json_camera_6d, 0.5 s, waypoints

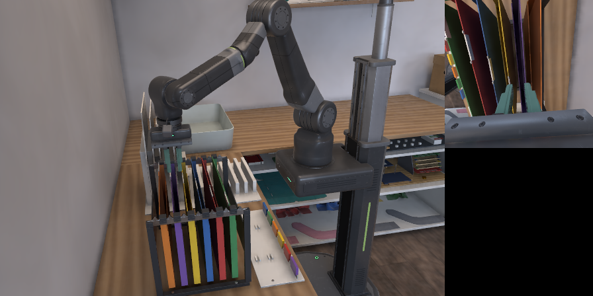R -139 55 1045, 4 92 39, -99 10 -14, 20. Base. Camera 766, -5 -92 -40
{"arm": {"position": [-0.139, 0.055, 1.045], "rotation": [0.165, 0.382, -0.909, -0.985, 0.104, -0.135], "gripper": 0.020}, "base": [0.000, 0.000, 0.000]}

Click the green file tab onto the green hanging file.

{"arm": {"position": [0.057, 0.026, 1.093], "rotation": [0.165, 0.384, -0.909, -0.985, 0.107, -0.134], "gripper": 0.020}, "base": [0.000, 0.000, 0.000]}
